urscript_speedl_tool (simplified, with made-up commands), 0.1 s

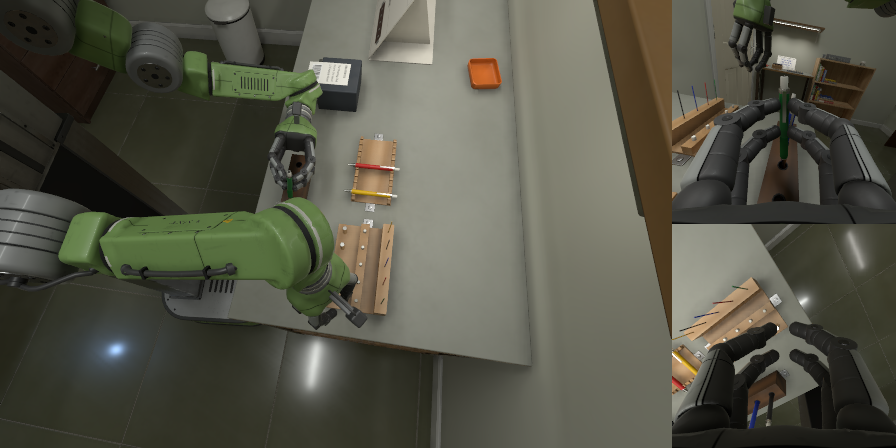R -37 554 80, 11 99 -9, -66 0 -75, 12, tips 18 -15 146, 18 14 147, -18 14 147, -18 -14 147. L -124 579 331, -7 0 -100, -99 -14 7, 5, tips 19 10 146, 18 -11 146, -18 -10 146, -18 11 146. Base. Camera 716, -4 93 37, 100 5 0

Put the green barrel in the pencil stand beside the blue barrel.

right: speedl(in_tool([0.000, 0.000, 0.000, 0.00, 0.00, 0.00]), a=5)
right: rq_move(230)
right: set_thumb([0.000, 0.000, 0.000])
right: set_index([0.000, 0.000, 0.000])
right: set_middle([0.000, 0.000, 0.000])
right: set_ring([0.000, 0.000, 0.000])
left: speedl(in_tool([-0.048, 0.002, -0.006, 0.00, 0.00, 0.00]), a=5)
left: rq_move(255)
left: set_thumb([0.000, 0.000, 0.000])
left: set_index([0.000, 0.000, 0.000])
left: set_middle([0.000, 0.000, 0.000])
left: set_ring([0.000, 0.000, 0.000])
set_base([0.000, 0.000, 0.00])
